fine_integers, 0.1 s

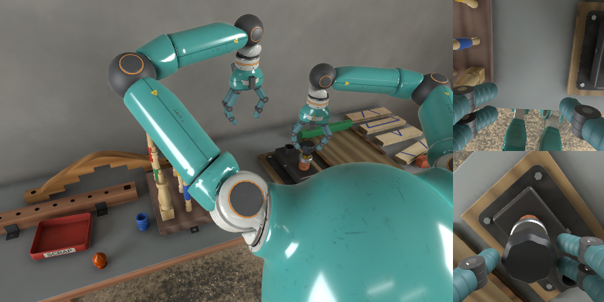R 453 -61 160, -1 0 -100, 40 92 0, 49, tips 0 -34 145, 12 32 147, -12 32 147. L 431 158 298, 1 -1 -100, 23 -97 1, 54, tips 0 36 146, 12 -35 147, -12 -35 147. Base. Camera -301 308 742, 79 -10 -61, -13 -99 0
45311,-6126,15970,-6415,-30690,8,4914,0,-3406,14550,1151,3191,14660,-1152,3245,14682,43107,15813,29792,31137,3557,137,5368,0,3605,14552,1151,-3474,14655,-1152,-3474,14655,0,0,0

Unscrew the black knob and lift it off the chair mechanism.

45319,-6125,15958,-6565,-30655,10,5349,0,-3604,14548,1151,3517,14659,-1152,3502,14680,43104,15837,29803,31138,3557,136,5460,0,3670,14567,1151,-3549,14653,-1151,-3549,14653,2,2,1
